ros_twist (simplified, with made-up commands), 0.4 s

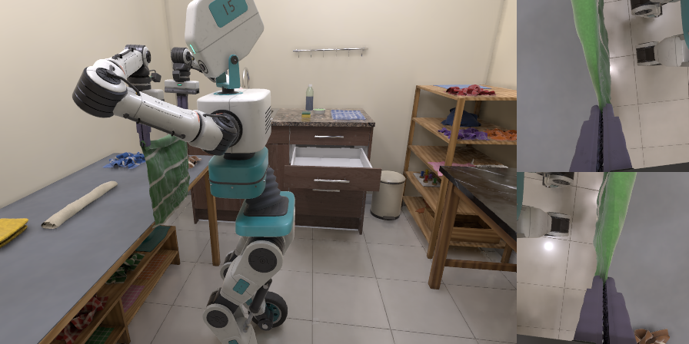R 310 -165 1102, 7 -1 -100, 100 0 7, 3. L 312 162 1102, 7 -1 -100, -100 1 -7, 3. Base. Camera -192 1058 1351, 14 -93 -35, -99 -15 -2

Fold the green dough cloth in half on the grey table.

right_twist: {linear: {x: -0.003, y: 0.001, z: -0.036}, angular: {x: 0.00, y: 0.00, z: 0.00}}
right_gripper: {position: 0.000}
left_twist: {linear: {x: -0.002, y: 0.002, z: -0.035}, angular: {x: 0.00, y: 0.00, z: 0.00}}
left_gripper: {position: 0.000}
cmd_vel: {linear: {x: 0.000, y: 0.000}, angular: {z: 0.000}}
